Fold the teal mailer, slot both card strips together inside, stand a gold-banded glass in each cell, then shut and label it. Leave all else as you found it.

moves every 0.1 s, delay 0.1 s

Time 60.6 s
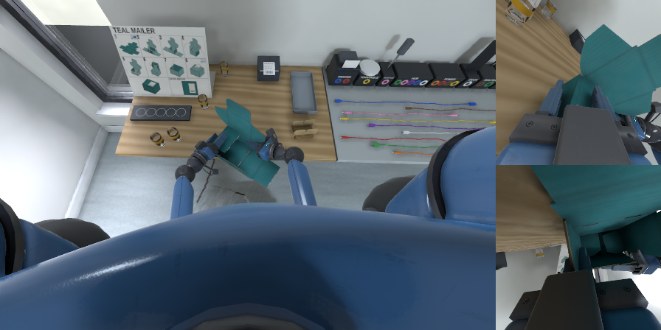C568 R499683353428546552442500419006e553649244 L469676357551516584571437469056e445649230

L505505499500504518500
L504505499499504518500
L503505499499504517497
L502507498499505517496
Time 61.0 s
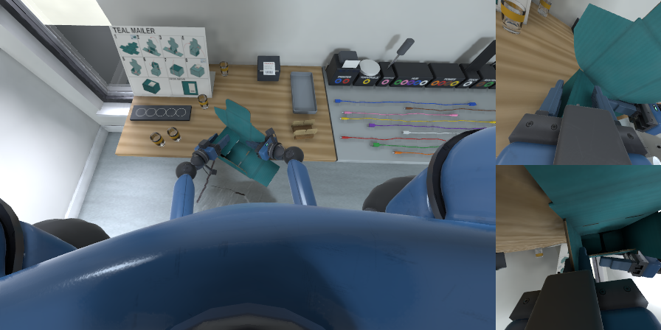C568 R498683353427546552442499419006e553649244 L470678357550529582584458464055e444649230

L501509498498505518507
L501510498497505518500
L501510498497506518494
L499510498497507518500
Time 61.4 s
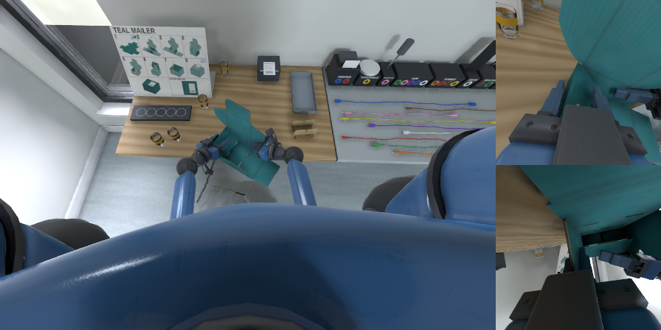C568 R498683353427546551442499419006e553649244 L471681356547544577588480458053e444649231

L497511498497507517493
L493510500497505516500
L490510501496502516493
L493508502493501514500
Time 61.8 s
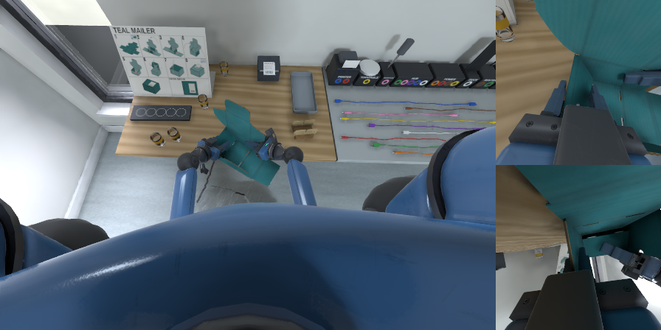C568 R498683353427546551442499419006e553649245 L470684355541558570586500449046e444649234

L497505502489500511493
L499503503487499509494
L501503503486499509500
L501507503487498510500
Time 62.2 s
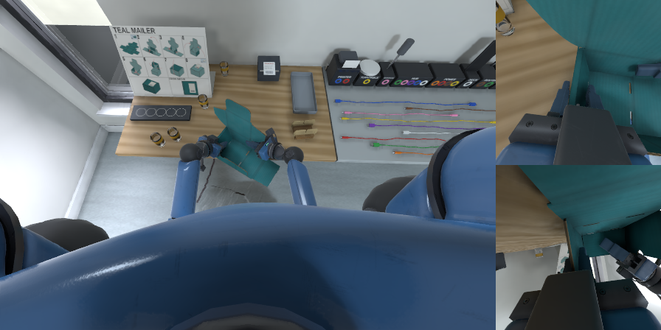C568 R498683353427545551442499419006e553649244 L468686355531574559585507447034e444650241

L500511503489496510493
L499509504493497508500
L498504505498498506493
L497501505500498505500
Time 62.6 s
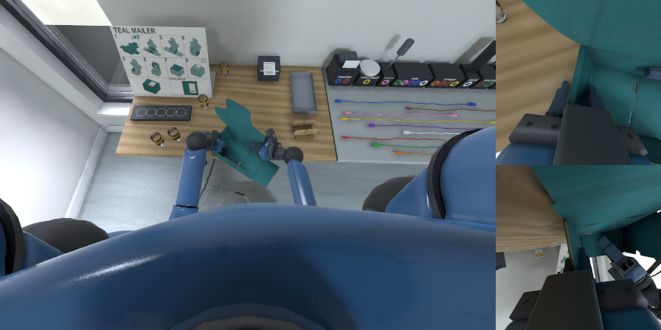C568 R498683353428545552442499419006e553649245 L468688356522585548585508448037e445649250

L496500506501499505493
L496501506501498505493
L496500505
L496499503
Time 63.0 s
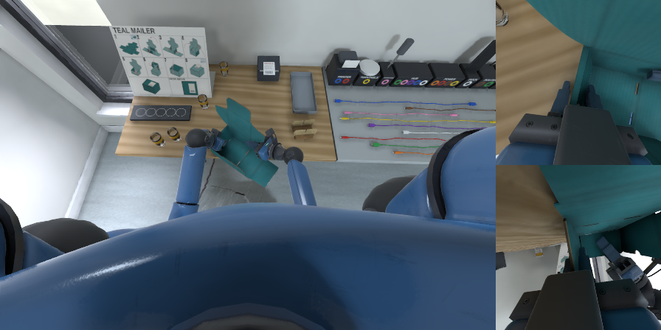C568 R498683353427545552442499419006e553649244 L467688357520586547585509448033e445649251

hold
L498501502502498504493
hold
L499502501501498503493
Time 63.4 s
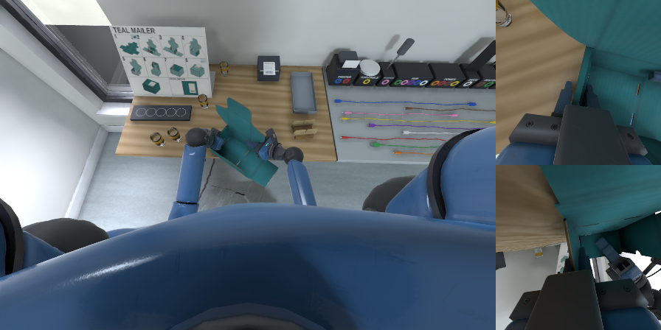C568 R498683353427544552442499419006e553649244 L466687358520586547585509448024e445649252

hold
L501502501501498503493
L501501501
L502501502501499503493
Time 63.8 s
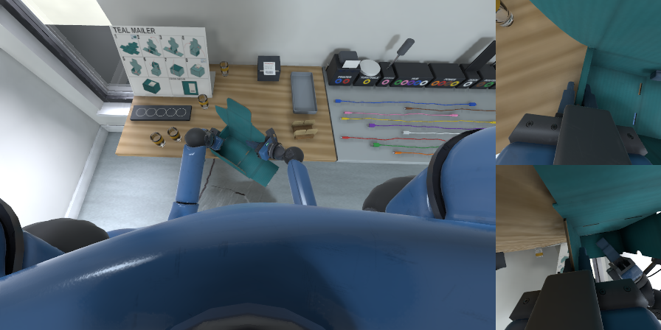C568 R498683353427545552442499419006e553649244 L466687358519586547585510448017e445649251

hold
L502501502501498502493
hold
hold
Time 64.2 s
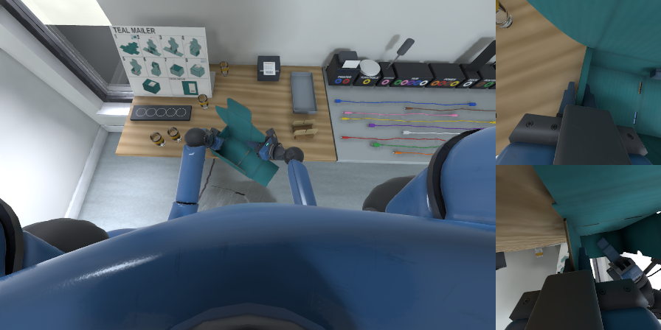C568 R498683353427544552442499419006e553649244 L466687358520586547584510447015e445649252

L501509502
L500514503501497503510
L499514502
hold
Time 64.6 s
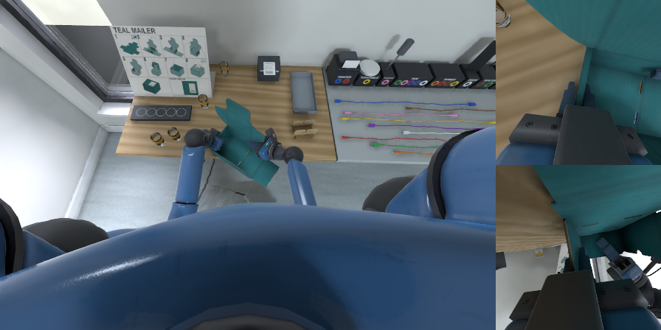C568 R498683354428546552442500419006e553649245 L466688358522585548584509446016e445649252

L500515502
L500511503
L500513501501498501492
L501514500
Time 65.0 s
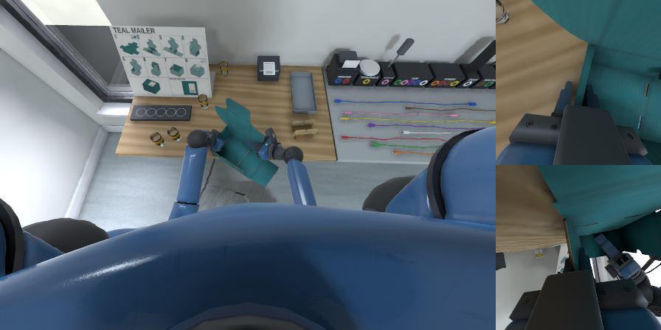C568 R498683353428546551442499419006e553649245 L465691359518586548584512448025e445649252

L501514500
L502511500500499499500
L507501498498499493500
L510491495497499488503
